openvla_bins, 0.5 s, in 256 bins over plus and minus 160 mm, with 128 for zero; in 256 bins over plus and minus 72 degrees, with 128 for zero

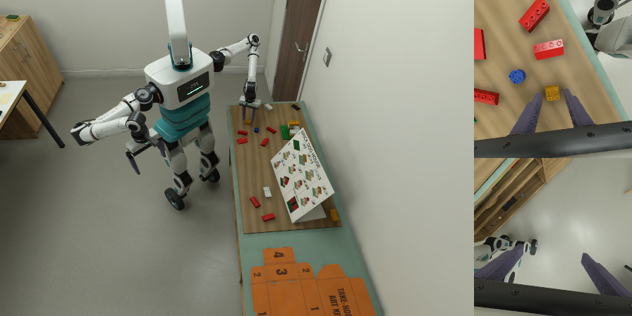R -392 21 1250, -3 62 78, -70 54 -46, 128. L 76 -262 1854, -3 62 78, -95 -27 17, 49. Base. Camera 1336, 3 -62 -78

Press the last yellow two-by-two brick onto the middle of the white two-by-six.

128 128 128 128 128 128 255 128 138 141 128 128 128 19 128 128 128
